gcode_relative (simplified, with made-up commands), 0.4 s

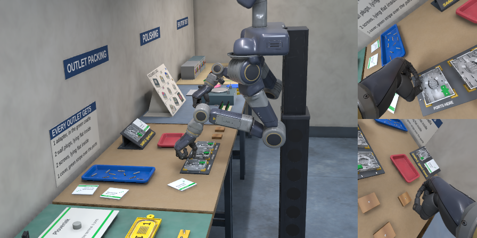R 346 -397 126, 1 0 -100, 87 49 0, 0, tips 17 39 106, 19 51 107, 6 43 69, -10 41 61, -21 40 55. L 327 120 48, -19 -14 -97, -98 -4 20, 0, tips 18 -37 106, 19 -52 108, 6 -45 64, -10 -42 57, -22 -41 52. Base. Camera -10 1887 756, 20 -94 -28, -98 -19 -4

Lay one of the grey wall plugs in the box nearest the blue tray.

T2 G91 G1 X-48.6 Y-25.9 Z-20.3 A-2.3 B2.9 C-22.8 S0.4
